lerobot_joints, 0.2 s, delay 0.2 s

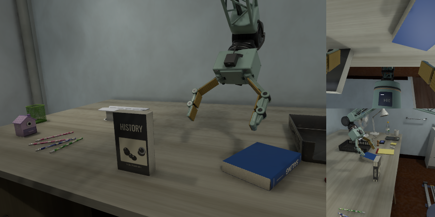R joints 7 73 48 5 100 7, 868 -79 125, -63 17 -76, -26 -96 1, 176. Torso joints 161. Camera 292 -181 292, 88 42 -21, 42 -91 -4
{"j1.pos": 7.3, "j2.pos": 73.1, "j3.pos": 47.9, "j4.pos": 4.9, "j5.pos": 99.6, "j6.pos": 7.3, "grip.pos": 100, "t1.pos": 161.0}

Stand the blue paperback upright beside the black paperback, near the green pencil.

{"j1.pos": 13.9, "j2.pos": 75.9, "j3.pos": 41.6, "j4.pos": 5.5, "j5.pos": 98.8, "j6.pos": 8.4, "grip.pos": 100, "t1.pos": 161.0}
